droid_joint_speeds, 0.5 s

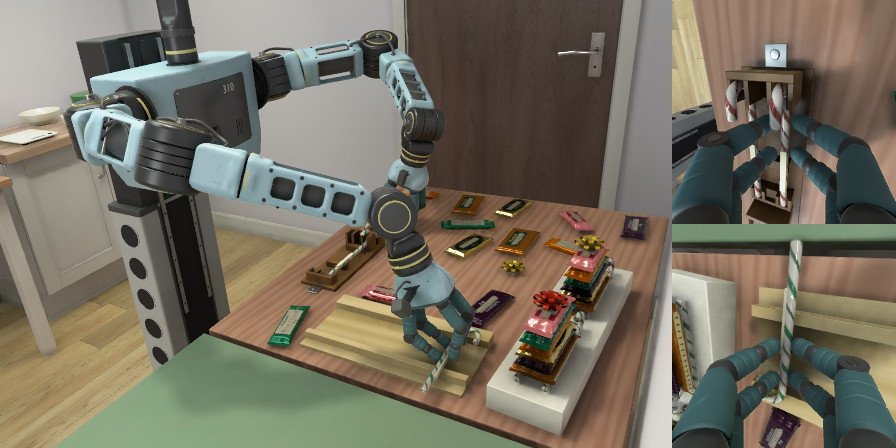R joints 93 22 -117 59 -86 51 34, 676 -169 31, 37 4 -93, -92 -10 -38, 9, tips 19 -11 131, 19 14 131, -19 11 132, -19 -12 131. L joints 101 52 -119 104 -74 80 47, 397 235 34, -31 -1 -95, 95 1 -31, 14, tips 19 16 130, 19 -14 131, -19 -15 131, -19 15 132. Torso joints 643. Base. Camera 924 -811 544, -51 76 -41, 85 52 -8

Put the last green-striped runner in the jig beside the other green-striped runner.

[0.01, 0.00, 0.00, 0.00, 0.00, 0.01, 0.00, 1.00, 0.000, 0.015, -0.008, 0.000, -0.025, -0.011, 0.000, -0.025, -0.013, 0.000, 0.022, -0.012, -0.10, -0.22, 0.39, -0.35, 0.41, 0.05, -0.81, 0.82, 0.000, -0.004, 0.002, 0.000, 0.002, 0.000, 0.000, 0.002, 0.000, 0.000, -0.004, 0.001, 0.000, 0.000, 0.000, 0.000]
